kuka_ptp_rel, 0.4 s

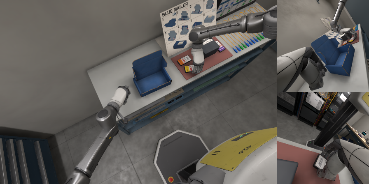R joints 68 50 -94 80 121 -78 -127, 547 -291 911, 0 1 -100, -93 36 0, 45, tips 14 21 134, 25 82 135, 7 82 136, -11 80 131. L joints 24 66 -61 110 -12 -2 68, 563 198 1001, 31 -35 -88, -58 66 -47, 0, tips 22 -48 87, 19 -51 134, 7 -47 81, -11 -43 71. Torso joints 891. Base. Camera 245 238 1786, 35 -11 -93, -47 -88 -7

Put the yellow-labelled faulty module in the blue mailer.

R: PTP_REL {A1 3.35, A2 2.86, A3 -0.59, A4 3.98, A5 2.04, A6 -0.89, A7 1.67}
R: GRIP(30.1)
R: SET_thumb({thumb_x -0.8, thumb_y -3.2, thumb_z 1.1})
L: PTP_REL {A1 0.24, A2 0.14, A3 -0.15, A4 0.11, A5 0.10, A6 -0.07, A7 0.12}
SET_torso({t1 -1.6})
